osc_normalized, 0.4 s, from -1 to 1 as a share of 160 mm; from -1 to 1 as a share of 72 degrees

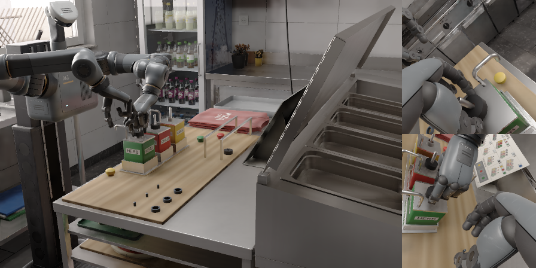R 528 -279 234, -2 -2 -100, 58 81 -3, 36, tips 17 21 124, 26 73 125, 6 73 125, -13 40 66. L 513 -140 160, 0 2 -100, 12 99 2, 18, tips 16 -22 124, 26 -70 125, 6 -44 65, -13 -41 57. Base. Camera 1389 -1451 649, -41 86 -31, 90 43 -2

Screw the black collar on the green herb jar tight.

[0.000, 0.000, 0.000, 0.000, 0.000, 0.000, 0.24, 0.000, 0.000, 0.000, 0.000, 0.000, 0.000, 0.000, 0.000, 0.000, 0.000, 0.000, 0.000, -0.005, -0.007, 0.004, -0.007, 0.003, -0.168, 0.94, 0.000, 0.000, 0.000, 0.000, 0.000, 0.000, 0.000, -0.007, -0.009, 0.000, 0.000, 0.000, 0.000, 0.000, 0.000]
